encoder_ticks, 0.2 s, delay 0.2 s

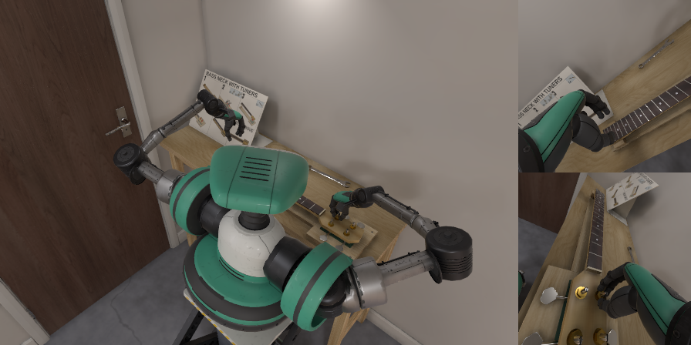R joints 114 39 -118 107 104 -33 -10, 471 -18 922, 0 0 -100, 36 93 0, 9, tips 12 35 124, 24 60 125, 6 58 126, -10 42 56, -22 42 51. L joints 110 103 -83 114 89 -74 11, 418 463 1080, -1 0 -100, -100 1 1, 33, tips 15 -23 124, 23 -71 125, 6 -71 125, -10 -40 66, -21 -39 60. Torso joints 249. Base. Camera -370 -400 1890, 56 51 -65, 68 -73 0
3342,2492,706,3266,3230,1671,1939,9,12,35,124,24,60,125,6,58,126,-10,42,56,-22,42,51,3302,3219,1108,3343,3057,1205,2173,33,15,-23,124,23,-71,125,6,-71,125,-10,-40,66,-21,-39,60,249,0,0,2048

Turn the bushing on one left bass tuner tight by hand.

3349,2487,715,3385,2762,1556,2693,0,21,48,119,22,52,123,5,51,122,-10,43,56,-21,42,51,3300,3221,1112,3345,3058,1204,2173,33,15,-22,124,24,-71,125,6,-71,125,-10,-40,66,-21,-39,60,248,0,0,2048
